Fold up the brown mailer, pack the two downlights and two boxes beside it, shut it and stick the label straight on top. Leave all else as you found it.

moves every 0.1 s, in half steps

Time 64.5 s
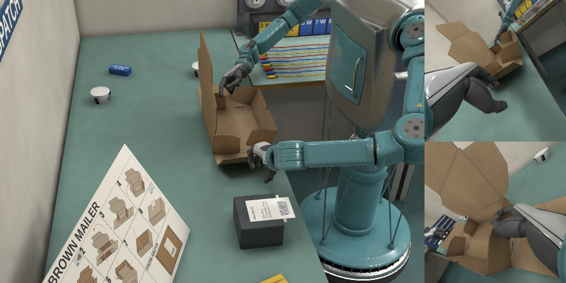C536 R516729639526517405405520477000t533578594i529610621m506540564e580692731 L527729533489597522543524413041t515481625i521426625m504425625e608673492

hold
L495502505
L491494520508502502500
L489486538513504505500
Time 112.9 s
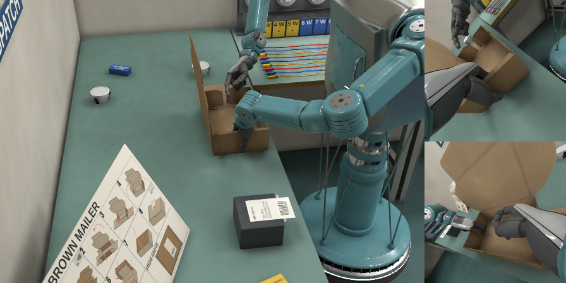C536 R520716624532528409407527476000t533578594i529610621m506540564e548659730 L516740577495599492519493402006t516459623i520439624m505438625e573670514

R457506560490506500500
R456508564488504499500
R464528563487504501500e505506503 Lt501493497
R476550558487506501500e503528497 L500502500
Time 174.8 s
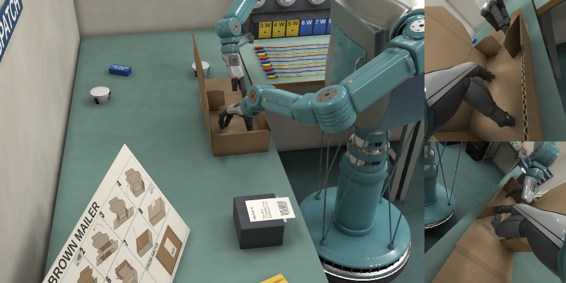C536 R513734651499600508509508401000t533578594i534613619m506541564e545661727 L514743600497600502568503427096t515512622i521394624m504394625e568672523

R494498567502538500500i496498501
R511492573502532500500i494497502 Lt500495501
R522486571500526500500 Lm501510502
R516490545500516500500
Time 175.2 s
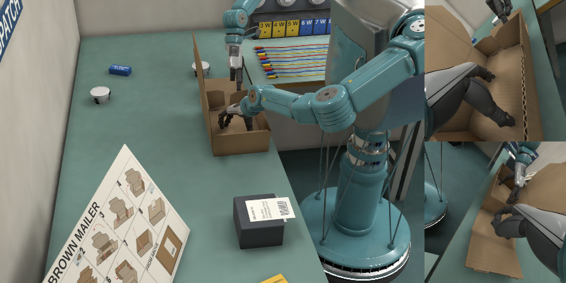C536 R515732666501600509485509402000t533578594i530611621m506541564e557656738 L514743600498600501568503427096t515512622i521394624m504393625e567672523

Lm501510503
R498502500
hold
hold
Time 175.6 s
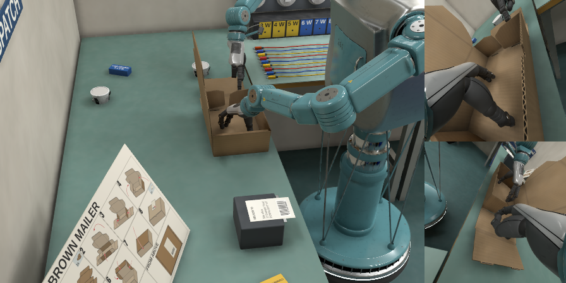C536 R516732668501600509482509402000t533578594i529610621m506541564e559655739 L514743600497600502568503427096t515512622i521394624m504393625e568672523

R483496521
R460488554498500500500
R446484582498502500500
R440484595 Lm500511502
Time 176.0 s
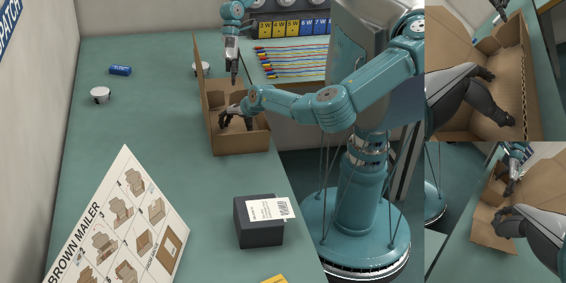C536 R510729678501600508482508402000t533578594i529610621m506541564e561653741 L514743600497600502568503427096t515512622i521394624m504393625e568672523

R443496600500502500500
R451510601498504500500
R467538578e495502497
R484570541500502500500
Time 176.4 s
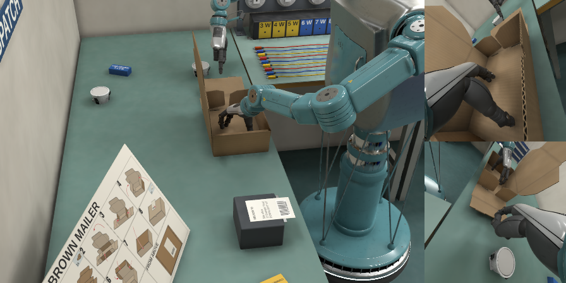C536 R501731698502600506480507402000t533578594i529610621m506541564e562653741 L514743600497600502568503427096t515512622i521394624m504394625e568672523

R493562502
R501526478
R504486468
R503466470
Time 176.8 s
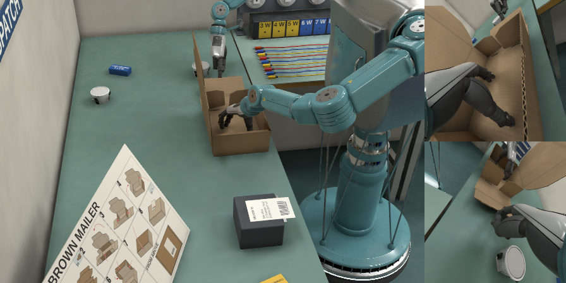C536 R500737696502600507479507402000t533578594i529609622m506541564e559655739 L514743600497600502568503427096t515512622i521394624m504394625e567672523

R503458472
R503456472
R503456470i500502499
R502456467
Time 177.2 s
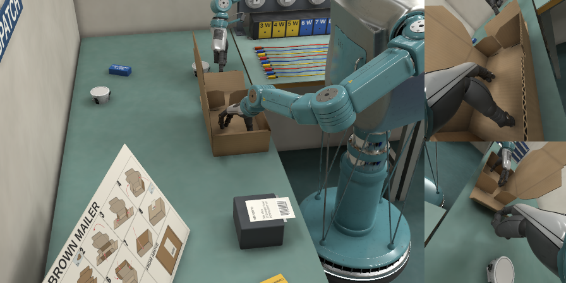C536 R501728690501600507479507402000t533578594i529609622m506541564e561652741 L514743600497600502568503427096t515512622i521394624m504394625e567672523

R503460462 Lm501510503
R504462458
R505466454i501502499
R504472448
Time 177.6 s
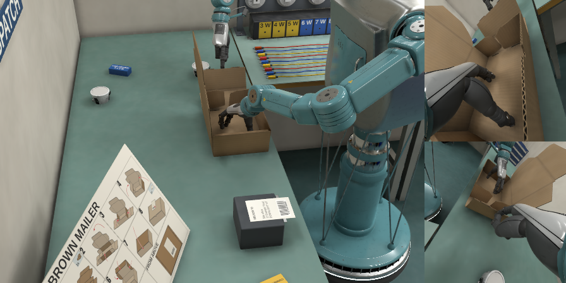C536 R503719681501600507479507402000t533578594i528609622m506541564e560651740 L514743600497600502568503427096t515512622i521394624m504394626e568672523

R506480442i501503499
R508482434
R509486430 Lm500510502
R509492430
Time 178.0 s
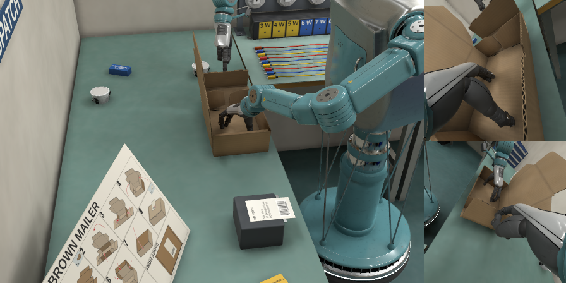C536 R504715668502600507479507402000t533578594i529610621m506541564e555652737 L514743600497600502568503427096t515512622i521394624m504394626e568672523

R506496448500500500500e476498482
R502500476
hold
hold
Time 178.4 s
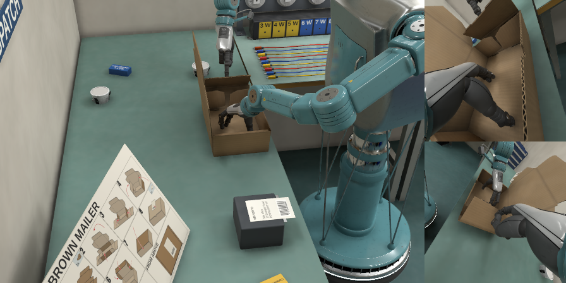C536 R505714661501600507479507402000t533578594i529611621m506541564e552651735 L514743600497600502568503427096t515512622i521394624m504394626e568672523

hold
Lm501510501
hold
Ri500500499
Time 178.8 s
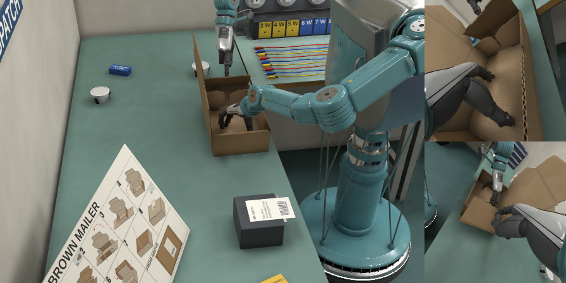C536 R505714661501600506479507402000t533578594i529611621m506541564e552651735 L514743600497600501568503427096t515512622i521394624m504394625e568672523

Ri500500499
Ri501500500
Ri500501500
R498502501
R493500529i500500501 Lm500510503
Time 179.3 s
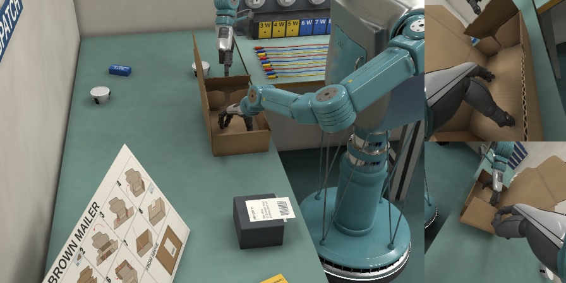C536 R505714662501600506479507402000t533578594i529610621m506541564e552651735 L514743600498600501568503427096t515512622i521394624m504393625e567672524

R488498567
R485500589
R484506591i501501499
R487508587i500500499
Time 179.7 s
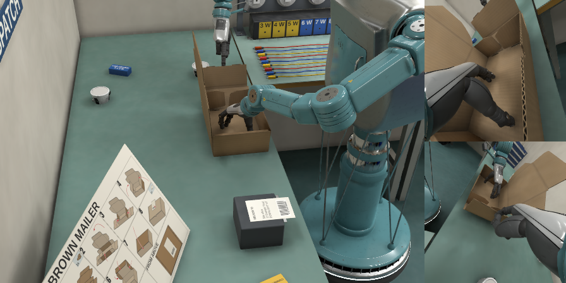C536 R503714680501600506479507402000t533578594i529610622m506541564e560650740 L514743600497600502568503427096t515512622i521394624m504394625e568672523

R495508583i500502499
R497512573i500501500
R499518564
R499516539i500499500 Lt501496501
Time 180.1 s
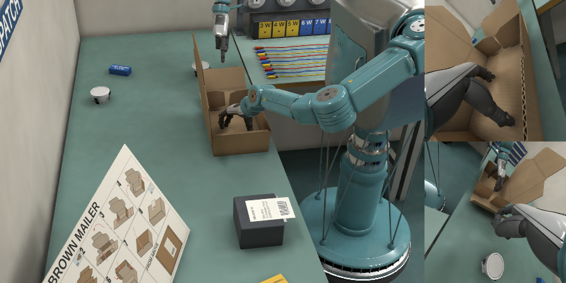C536 R503717695501600506479507402000t533578594i529611621m506541564e566649743 L514743600497600502568503427096t515512622i521394624m504394625e568672523

R499508514i500499500
Lm501510502
hold
R498502500
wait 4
Rt500500501
Rt500491512i498499501m500498507
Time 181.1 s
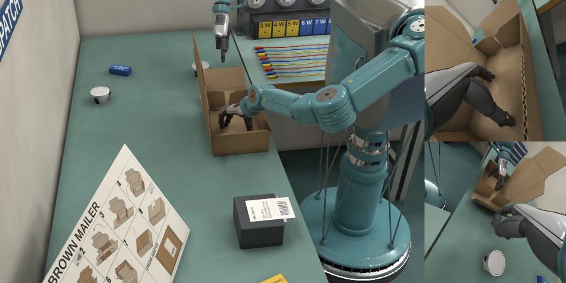C536 R503717696501600507479507402000t533578594i529610621m506541564e566649744 L513743600497600502568503427096t515512622i521394624m504394625e568672523

Rt496463528i496498502m500502528
Rt490435530i494497503m499527553
Rt486425516i494496502m498559550
Rt486445502m499556529 Lm500509502
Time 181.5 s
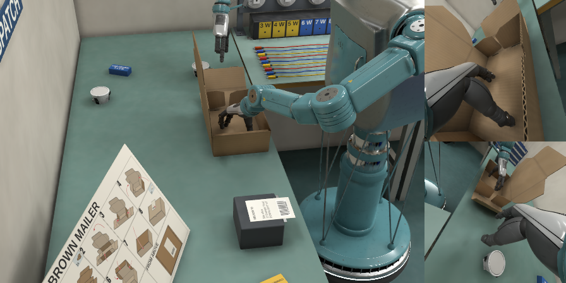C536 R503717696501600507479507402053t524518627i523607624m504565619e566649744 L513743600497600502568503427096t515512622i521394624m504394625e568672523

Rt491470496m500535507
Rt496488497m500518500
hold
R499502498t499505501i500499501m500496500
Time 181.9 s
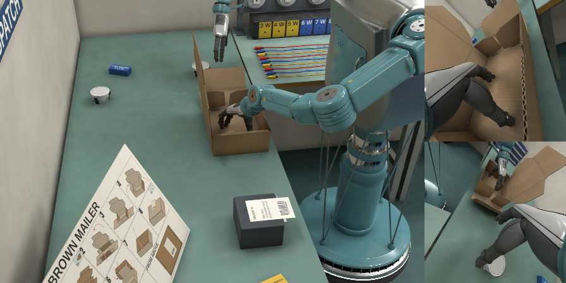C536 R503717696501600507479507402096t516488623i521603625m504605626e566649744 L514743600497600502568503427096t515512622i521394624m504394625e568672523

R499504494496500499500t500511501i500493500m500489500 Lt500495500
R500506490494500501500t500512501i500490500m500489500
R501506488491500502500t500512500i500489500m500489500
R501508486491498502500t500511500i500489500m500488500 Lt500496501
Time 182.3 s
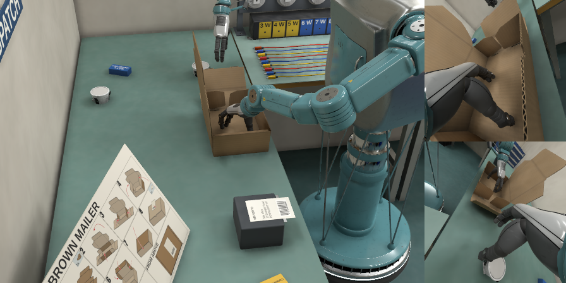C536 R503718694501600503479503402075t515502625i521592625m504592626e567649744 L514743600497600501568503427096t515511622i521394624m504393625e568672523

R502508484491498502500t500511500i500489500m500488500
R502508484489498502500t500511500i500489500m500488500
R502508484489500502500t500510500i500490500m500495500
R502510484489500502500t500502500i500495500m500495500
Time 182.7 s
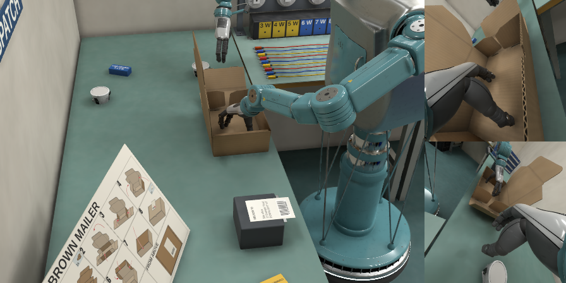C536 R504719690499600496480495402047t515515625i521578626m504578626e567649744 L514743600497600501568503427096t515511622i521394624m504394625e567672523

R502510484489498502500t500502500i500497500
R502510484490498500500t500502499i500497499m500498499
R500510484491500502500t500512498i500491499m500496499
R501514486491500502500t500501500i500499500m500499500
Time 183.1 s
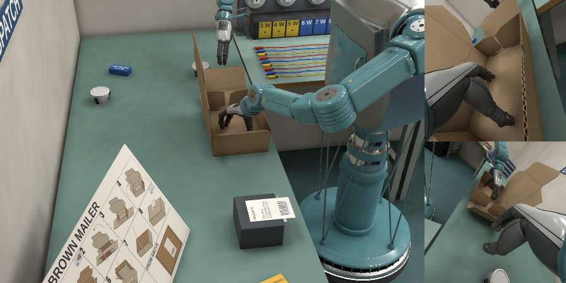C536 R505721686498599488481488403038t515520624i521572625m504574625e566650744 L514743600497600501568503427096t515511622i521394624m504394625e567672524

R501516488489498502500i500503500m500501500 Lm501509503
R500516490489498502500
R500516492491500502500
R500516492491500502500
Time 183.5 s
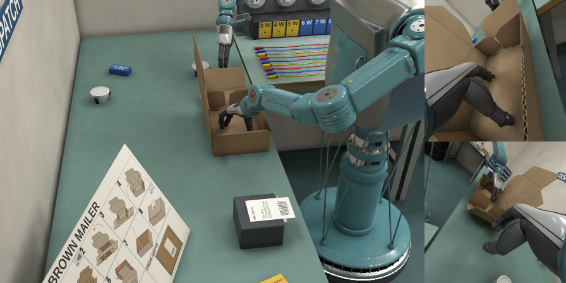C536 R505724684496598481482481403041t515518624i521575625m504575625e566651743 L514743600497600502568503427096t515511622i521394624m504394626e568672523

R499518494492498500500
R497518495494498501500
R497510497496500501500 Lm500508502
R498504500
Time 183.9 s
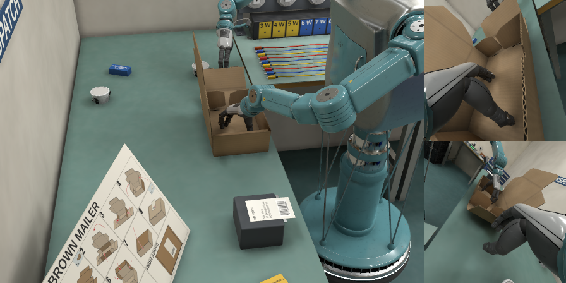C536 R505727683496597476483476404042t515518624i521575625m504575625e565653743 L514743600497600502568503427096t515511622i521394624m504394626e568672523

Lm500508501
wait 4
Lt501497501
hold
hold
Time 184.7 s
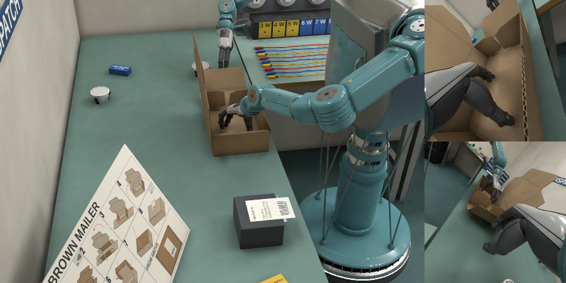C536 R505727683495597476483476404042t515518624i521575625m504575625e565653743 L514743600498600501568503427096t515511622i521394624m504394625e567672524

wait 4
Lt501497500
Lm501507503
hold
hold
hold
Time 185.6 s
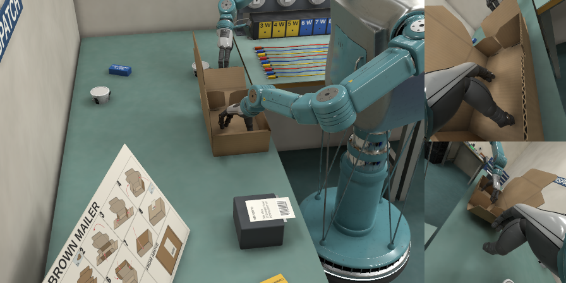C536 R505727683495597476483476404042t515518624i521575625m504575625e565653743 L514743600497600502568503427096t516510622i521394624m504394626e568672523

hold
Lm500508502
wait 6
Lm500508501
hold
hold
R499502487492498500500
R502498474485494501500
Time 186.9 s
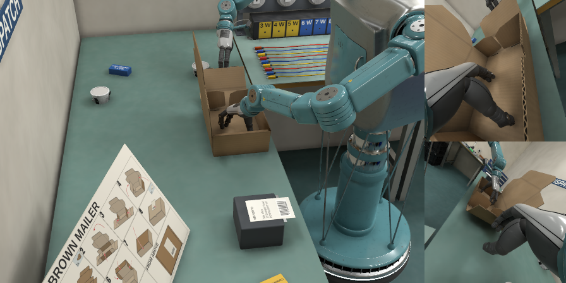C536 R506727681495596472484472405042t515518624i521575625m504575625e565653742 L514743600498600501568503427096t515511622i521394624m504393625e567672524

R504488456483492502500
R506478440481492502500
R507478430479494501500e482508490
R507486426477494503500m500500501
